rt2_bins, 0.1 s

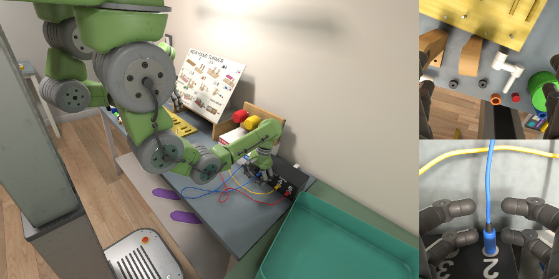R 535 -248 23, -2 0 -100, 4 100 0, 23, tips 18 -20 131, 18 19 131, -18 20 131, -18 -20 131. L 448 303 187, 0 0 -100, 34 -94 0, 126, tips 18 74 147, 18 -74 147, -18 -74 147, -18 74 147. Base. Camera -60 -540 635, 59 58 -56, 74 -67 7

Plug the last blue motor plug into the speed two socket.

0 128 128 134 128 128 128 212 128 128 128 128 128 128 128 128 128 128 128 128 128 128 128 128 128 128 0 128 128 128 128 128 128 128 128 128 128 128 128 128 128 128
